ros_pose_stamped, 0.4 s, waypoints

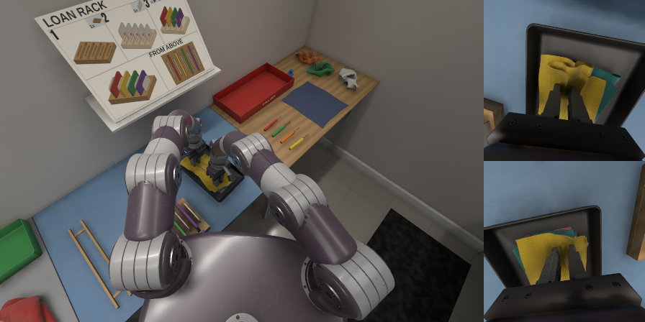R 440 148 829, -13 10 -99, -79 59 17, 19. L 534 268 829, -14 11 -98, 79 -59 -17, 18. Base. Head 5 57. Camera 14 7 1678, 54 4 -84, 8 -100 0
right_pose: {position: {x: 0.4398, y: 0.1476, z: 0.8286}, orientation: {x: 0.446, y: -0.891, z: -0.076, w: 0.035}}
right_gripper: {position: 0.0190}
left_pose: {position: {x: 0.5338, y: 0.2676, z: 0.8286}, orientation: {x: -0.891, y: -0.446, z: 0.037, w: 0.079}}
left_gripper: {position: 0.0185}
base: {forward: 0.0000, left: 0.0000, turn_left: 0.000}
head: {pan: 0.080, tilt: 0.998}

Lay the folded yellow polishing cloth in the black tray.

right_pose: {position: {x: 0.4350, y: 0.1508, z: 0.8285}, orientation: {x: 0.446, y: -0.891, z: -0.073, w: 0.033}}
right_gripper: {position: 0.0289}
left_pose: {position: {x: 0.5289, y: 0.2714, z: 0.8274}, orientation: {x: -0.891, y: -0.446, z: 0.036, w: 0.073}}
left_gripper: {position: 0.0293}
base: {forward: -0.0001, left: 0.0000, turn_left: 0.000}
head: {pan: 0.081, tilt: 0.998}
